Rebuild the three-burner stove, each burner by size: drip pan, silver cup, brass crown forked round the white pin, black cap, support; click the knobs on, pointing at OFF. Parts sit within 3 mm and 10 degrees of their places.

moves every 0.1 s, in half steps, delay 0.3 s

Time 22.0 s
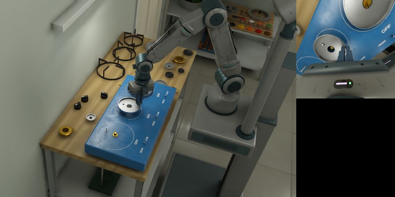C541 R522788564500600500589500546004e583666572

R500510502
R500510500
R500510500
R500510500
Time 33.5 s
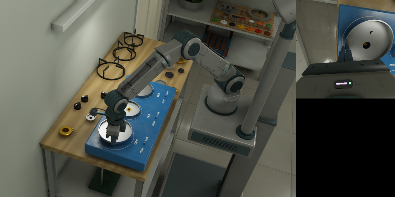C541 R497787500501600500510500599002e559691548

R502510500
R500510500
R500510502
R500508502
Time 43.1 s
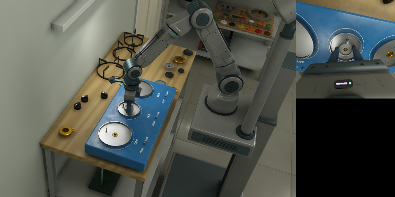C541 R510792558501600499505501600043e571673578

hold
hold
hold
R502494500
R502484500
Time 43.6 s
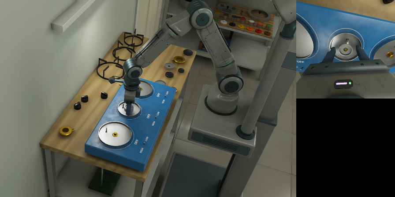C541 R510792558501600499505501600067e571673578

R503468506
R505452515
R515450534
R529468557
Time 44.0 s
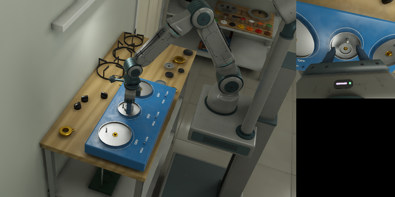C541 R511789558501600499505501600067e573671579

R542486584500500500500
R552496606
R559498618
R560500622
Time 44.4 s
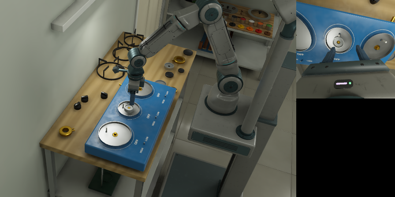C541 R516781569500600499505501600067e582666583

R560500624
R560500624502500500500
R562500625
R562500625
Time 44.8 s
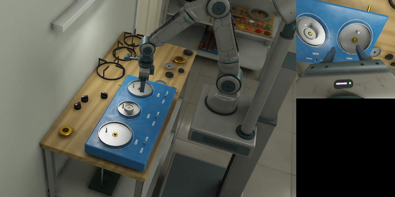C541 R528781595500600499505501600067e592663590

R560500624
R560500622
R560502622
R562504623
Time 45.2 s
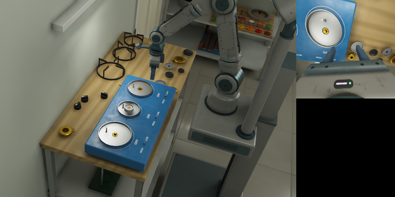C541 R539781617500600499505501600067e597662594

R560516624
R560532624
R557550618
R552562606
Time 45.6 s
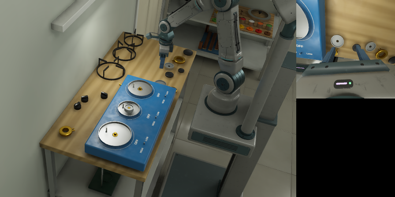C541 R552783646500600499505501600067e599663604

R542566584
R528558559
R517542534
R507524513
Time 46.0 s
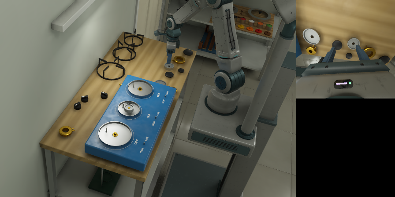C541 R562793666500600499505501600067e597668617

R502512502
hold
hold
hold
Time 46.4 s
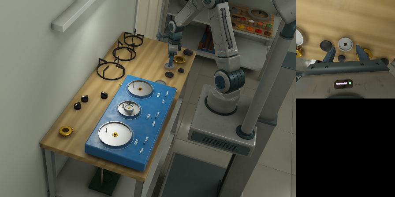C541 R565801673500600500505500600067e594674626

R500502500
R500508500
R498520500
R498530498
R498534498
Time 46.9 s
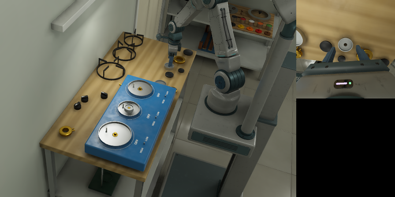C541 R565802673500600500505500600067e594674627

R500532500
R500524500
R500514500
hold
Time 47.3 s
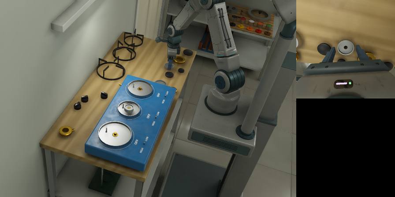C541 R565808673500600500505500600067e591677630

R500502500
hold
hold
R500500500500500500460
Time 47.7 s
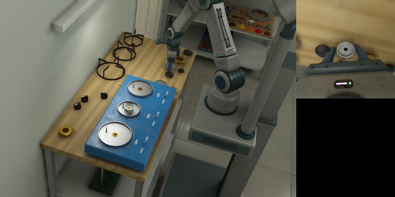C541 R565810673500600500505500600067e591678631

R500500500500500500460
R500500500500500500490
R500500500500500500490
R500500500500500500490
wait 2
R500490500
R500478498
R495450489
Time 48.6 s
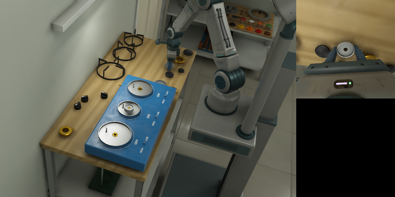C541 R565810673500600500505500600055e591678632

R488424479
R474406455
R459406430
R443420404
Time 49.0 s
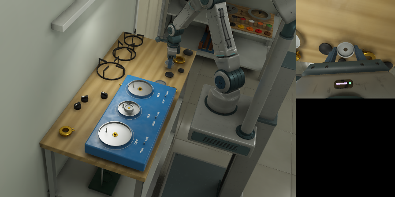C541 R564803671500600500505500600055e592675628

R435440387
R431466381
R431486379
R429498379
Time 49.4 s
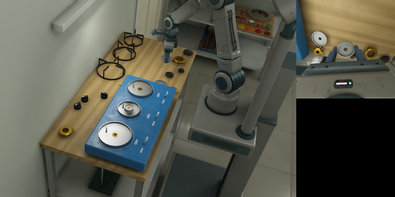C541 R553784652500600500505500600055e598664607

R429500379
R429500379
R431500381
R436500389
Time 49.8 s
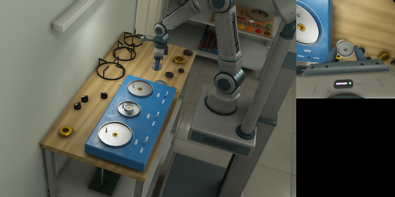C541 R539782627500600500505500600055e595663598

R443502402
R459512428
R474520453
R488522479
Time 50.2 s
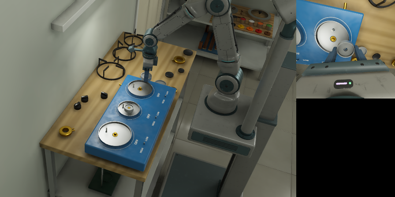C541 R528782606500600500505500600055e591663593

R495516493
hold
R500502500
hold
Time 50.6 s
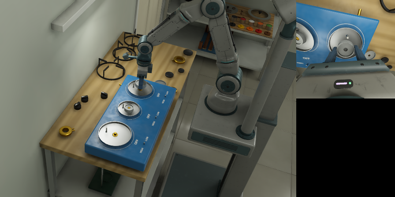C541 R523786597500600500505500600055e585665591

hold
R500500502
R500504502
R500506502
R500508500
R500510500
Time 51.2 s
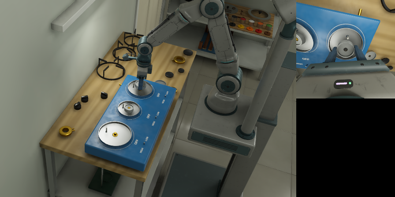C541 R523787597500600500505500600055e584666591

R500510500
R500510500
R502510500
R502510500
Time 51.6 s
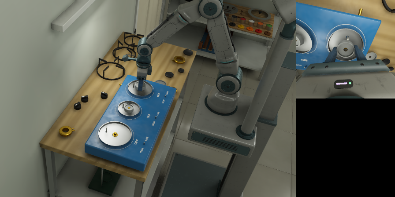C541 R523789597500600500505500600055e583667591

R500508500
R500506500
hold
hold
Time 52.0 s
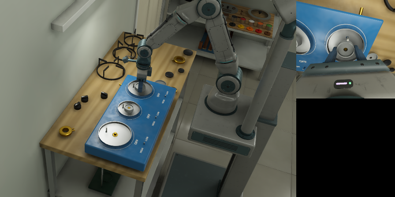C541 R523791597500600500505500600055e581667592

R500500500
hold
R500500500500500500524
hold
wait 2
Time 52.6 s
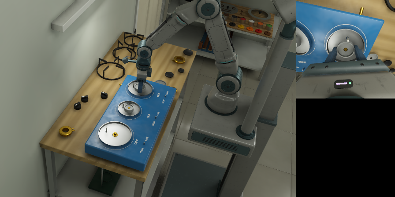C541 R523792597500600500505500600055e581668592

R500494500
R500484500
R504470504500498500500
R511458511500494500500
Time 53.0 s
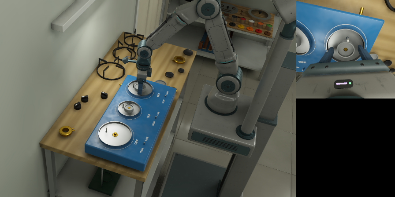C541 R523792597500600500505500600079e581668592

R526462527500486500500
R546478549500476500500
R565494571500466500500
R582500590500458500500
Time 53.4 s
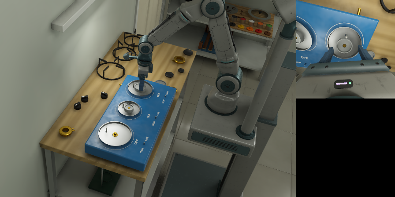C541 R525784600500600500500500600079e588664591

R585508593500456500500
R582522588500456500500
R565540571500464498500
R546556549500476498500
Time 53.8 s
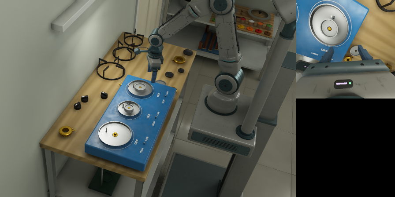C541 R540784617499600500473500596079e597662596

R526562527500486500500
R511558511
R504544504
R498526500
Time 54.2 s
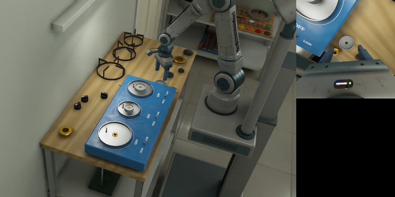C541 R550794628500600499455501589079e595664604

R498512500
hold
hold
hold
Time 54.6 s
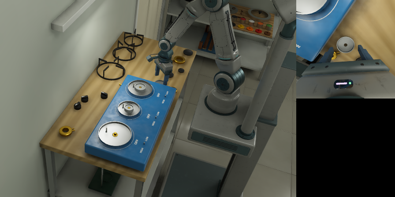C541 R551801628500600499454500589079e590667607

R502502500
R502508500
R502520500
R500530500
R500534500
R500532500
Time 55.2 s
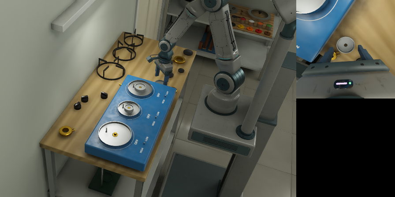C541 R551802629500600499454500589079e589668608

R500524500
R500514500
hold
hold
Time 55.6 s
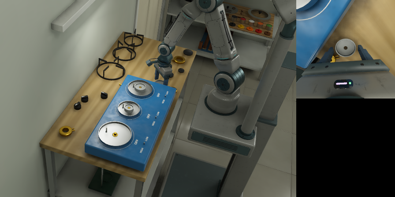C541 R551808629500600499455500589079e585670611

hold
R500500500500500500460
R500500500500500500460
R500500500500500500460
R500500500502500500490
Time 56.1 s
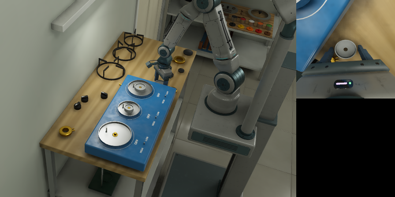C541 R551810629500600499454500589079e583671612

R500500500502500500490
R500500500500500500490
hold
hold
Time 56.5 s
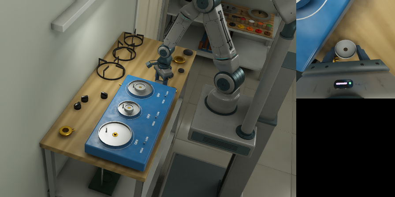C541 R551810629500600500454500589067e583671611

hold
hold
R500492500
R500478500
R500450500
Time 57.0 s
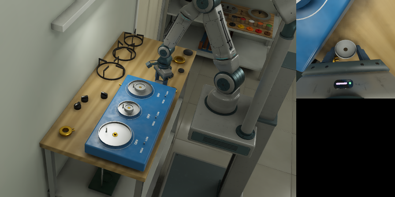C541 R551810629500600500454500589067e583671612

R500426498
R497408492
R492406481
R478416456
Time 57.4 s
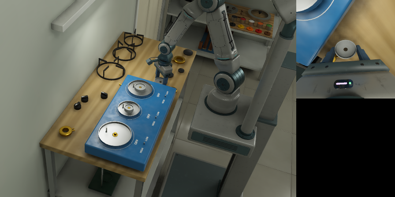C541 R551801628500600500454500589067e590667607

R465434430
R451462405
R443484388
R440496378
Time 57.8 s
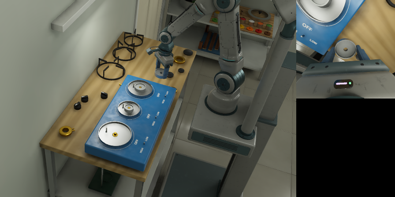C541 R547784620499600500454500589067e601660595

R438500375
R438500375
R438500375
R440500378
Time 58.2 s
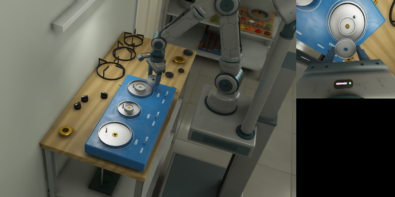C541 R535782595500600500454500589067e597661590

R440500376e444522480
R438500375
R438500377
R438500377500498500500
